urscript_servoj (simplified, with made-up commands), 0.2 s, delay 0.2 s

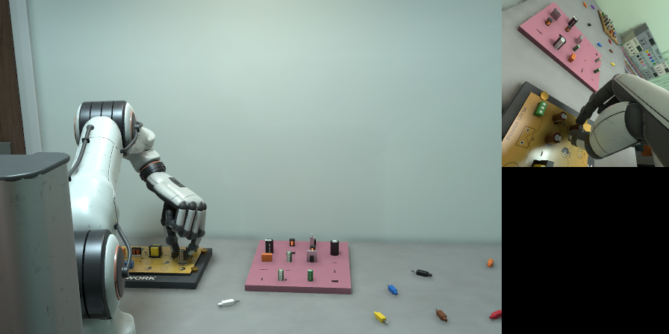R joints -12 59 50 -70 121 69, 700 24 64, -25 5 -97, -20 -98 0, 0, tips 32 48 177, 31 81 178, 8 57 91, -14 53 83, -30 54 77. Torso joints 488. Base. Camera -658 -344 593, 96 14 -23, 13 -99 -3
servoj([-0.2017, 1.0369, 0.8758, -1.2243, 2.1167, 1.2111])
rq_move(255)
set_thumb([0.032, 0.048, 0.177])
set_index([0.031, 0.081, 0.178])
set_middle([0.008, 0.057, 0.091])
set_ring([-0.014, 0.053, 0.083])
set_little([-0.030, 0.054, 0.077])
set_torso([0.488])
set_base([0.000, 0.000, 0.0000])

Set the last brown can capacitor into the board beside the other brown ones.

servoj([-0.2049, 1.0476, 0.8700, -1.2313, 2.1166, 1.2089])
set_thumb([0.032, 0.053, 0.176])
set_index([0.030, 0.077, 0.176])
set_middle([0.008, 0.058, 0.091])
set_ring([-0.014, 0.054, 0.083])
set_little([-0.029, 0.053, 0.078])
set_base([0.000, 0.000, -0.0004])
